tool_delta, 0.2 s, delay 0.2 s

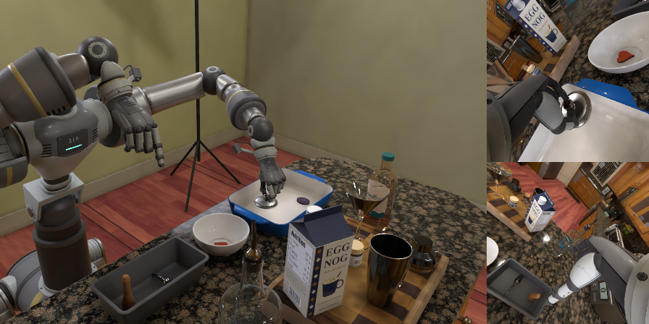R -182 356 739, 0 100 0, 78 0 -62, 61, tips 13 -11 103, 13 89 104, 5 36 63, -9 34 55, -18 33 51. L 90 628 1034, 0 100 0, -36 0 93, 8, tips 14 -24 90, 15 -52 92, 5 -37 53, -8 -35 47, -18 -35 43. Camera 718, 2 44 90, 100 -3 0

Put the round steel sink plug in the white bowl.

R500500500500500500501t500500500i500500500m500500500r500500500l500500500 L585463499500500502492t500497498i501505497m500500500r500500500l500500500
